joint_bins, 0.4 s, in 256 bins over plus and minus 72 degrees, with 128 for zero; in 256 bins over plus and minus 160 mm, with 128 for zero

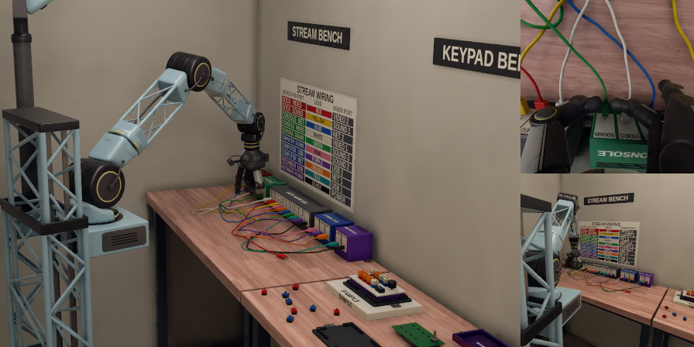R joints -15 49 10 76 -11 54 -49, 830 277 44, 5 -1 -100, 23 97 0, 12, tips 0 -20 159, 30 95 177, 0 16 161, -30 98 174. Torso joints 469. Base. Camera -899 -2158 818, 57 79 -23, 81 -58 1

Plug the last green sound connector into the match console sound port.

126 125 126 134 126 120 130 21 128 128 128 128 132 126 128 128 128 128 132 126 128 128 128 128
